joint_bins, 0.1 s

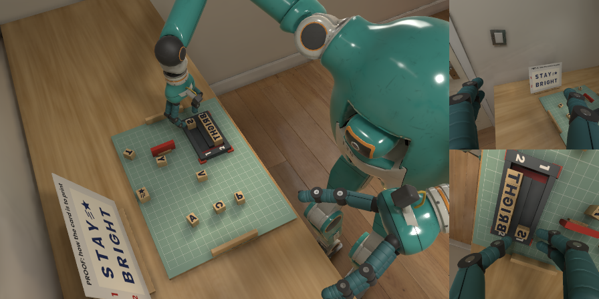R joints 57 114 -47 120 105 -74 21, 355 -438 73, -7 -1 -100, 99 10 -7, 39, tips 0 -29 146, 12 27 147, -12 27 147. L joints 79 76 -14 130 -109 66 -50, 519 136 383, 77 -54 -35, -58 -82 0, 126, tips 0 75 145, 12 -74 147, -12 -74 147. Torso joints 419. Base. Camera 760 251 904, -38 -49 -78, -75 66 -5

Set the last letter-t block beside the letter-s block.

131 118 132 119 123 118 98 79 128 128 128 128 128 128 128 128 128 128 128 128 128 128 128 128 255 128 128 128 128 128 128 128 128 128 128 128 128 128
